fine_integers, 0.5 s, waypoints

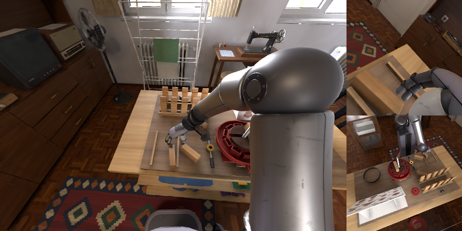R 399 -19 91, -15 -1 -99, -4 100 -1, 30, tips 12 18 105, 20 61 105, 5 61 105, -8 34 55. Base. Head -1 48. Camera 130 -2 584, 67 -1 -74, -1 -100 0
39867,-1874,9059,583,-29903,135,3017,1229,1801,10451,1999,6071,10540,505,6086,10543,-840,3354,5517,0,0,0,-142,8344

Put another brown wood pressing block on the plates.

39207,204,7750,713,-29963,51,3000,1239,1832,10446,1989,6001,10525,502,6067,10540,-838,3354,5527,2,19,2,-142,8344
